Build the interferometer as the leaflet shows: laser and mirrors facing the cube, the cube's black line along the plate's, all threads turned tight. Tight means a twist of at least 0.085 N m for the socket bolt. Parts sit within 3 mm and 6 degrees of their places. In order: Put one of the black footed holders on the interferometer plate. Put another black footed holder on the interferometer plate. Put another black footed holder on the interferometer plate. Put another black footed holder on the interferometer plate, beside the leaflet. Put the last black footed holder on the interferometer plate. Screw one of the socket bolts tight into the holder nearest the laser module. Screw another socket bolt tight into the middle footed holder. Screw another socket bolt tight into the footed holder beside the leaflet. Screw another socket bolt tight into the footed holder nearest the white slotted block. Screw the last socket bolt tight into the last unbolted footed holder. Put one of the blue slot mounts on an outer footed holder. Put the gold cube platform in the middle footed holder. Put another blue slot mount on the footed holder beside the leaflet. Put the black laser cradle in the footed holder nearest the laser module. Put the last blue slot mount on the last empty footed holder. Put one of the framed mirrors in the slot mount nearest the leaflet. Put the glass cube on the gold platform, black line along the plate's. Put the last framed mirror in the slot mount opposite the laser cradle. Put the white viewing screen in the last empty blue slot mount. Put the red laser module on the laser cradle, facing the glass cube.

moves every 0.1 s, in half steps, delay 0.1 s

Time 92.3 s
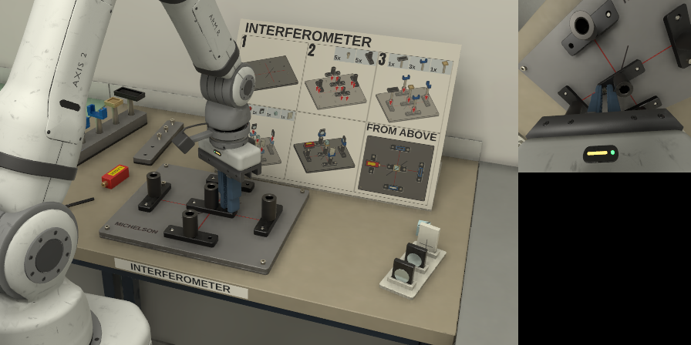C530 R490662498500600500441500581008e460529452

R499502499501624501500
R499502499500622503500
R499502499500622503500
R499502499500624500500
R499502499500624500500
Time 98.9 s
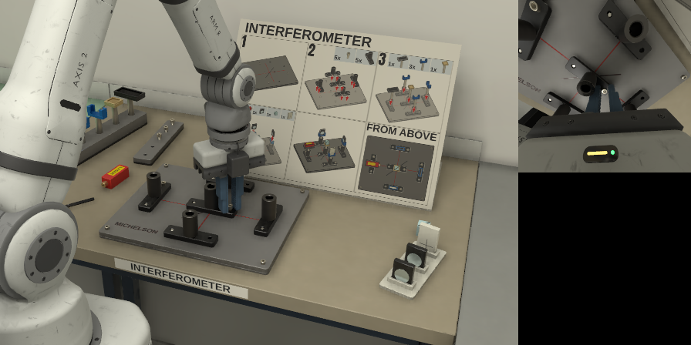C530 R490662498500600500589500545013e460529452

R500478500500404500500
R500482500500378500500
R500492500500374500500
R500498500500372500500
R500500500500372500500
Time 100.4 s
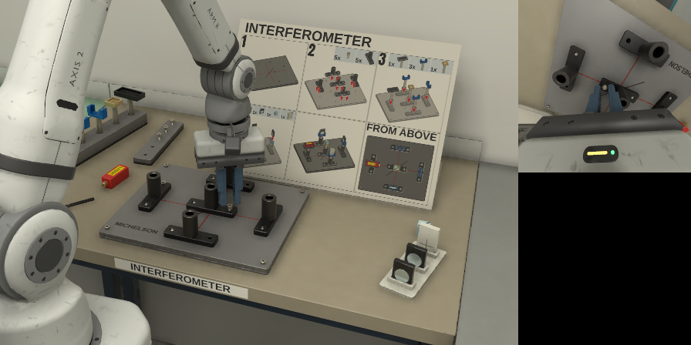C530 R490659498500600500405500469013e459527450

R500512500500372500500
R500520500500376500500
R500518500500400500500
R500508500501432499487
R499500499501464499500
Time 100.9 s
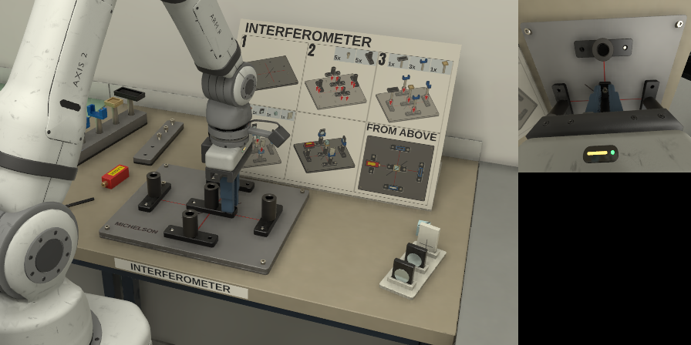C530 R490662498499600500479500402013e460529452

hold
hold
R500500500500508500500
R500500500500548500500
R500500500500590500500
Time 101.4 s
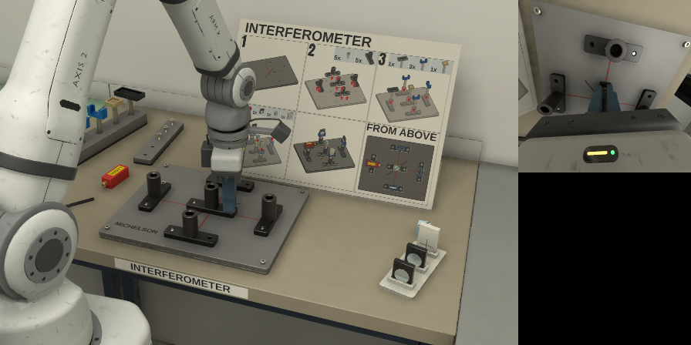C530 R490662498500600500493500400008e460529452

R500500500500614500500
R500500500500620500500
R500500500500620500500
R500498500501620501500
R499498499501620501500
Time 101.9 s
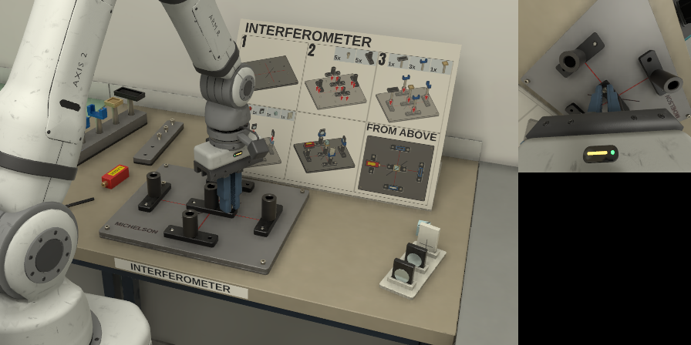C530 R490662498500600500417500444008e460529452

R499498499501622501500
R499498499500622500500
R499498499499620501500
R499500499500620503500
R499500499501620501500
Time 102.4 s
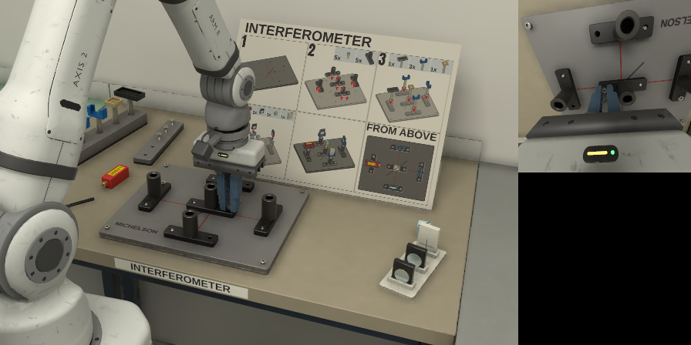C530 R490662498500600500410500544008e460529452

R499500499501622501500
R499500499500622500500
R499500499500620500500
R499500499501620501500
R499500499501620501500
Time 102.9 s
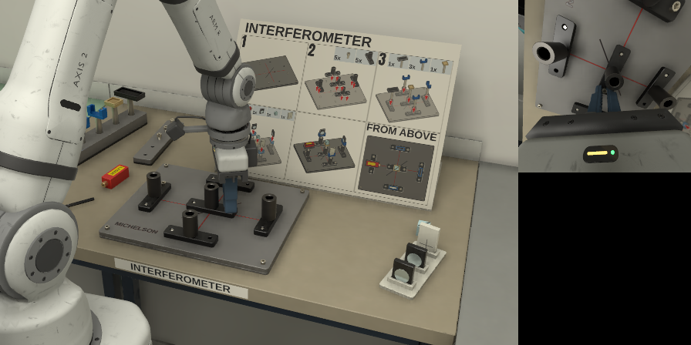C530 R490662498500600500493500600008e460529452

R497500500501622501500
R499500501500622500500
R499500501500614500500
R499500501500574500500
hold
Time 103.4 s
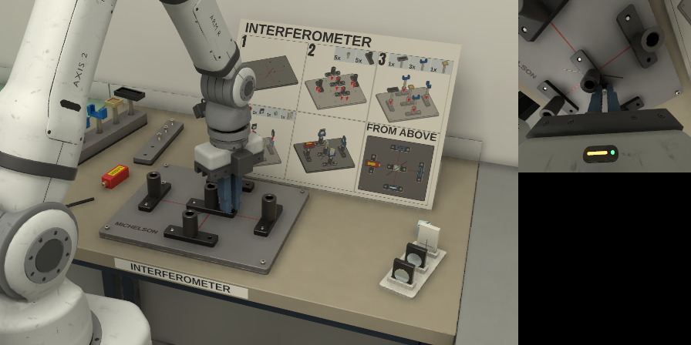C530 R490662498500600500583500556008e460529452

hold
hold
R499500501501500501510
R499500501501500501505
hold
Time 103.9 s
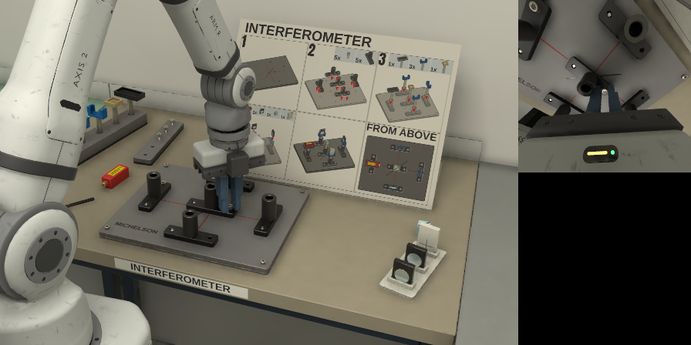C530 R490662498500600500590500544016e460529452

hold
hold
hold
R501492499500472500500
R501480499500426500500
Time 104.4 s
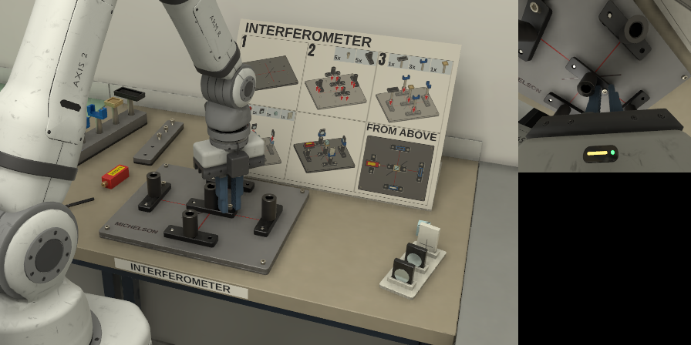C530 R490662498500600500589500546013e460529452

R500476500500388500500
R500486500500374500500
R500496500499372499500
R500500500500372500500
R499500499500372500500
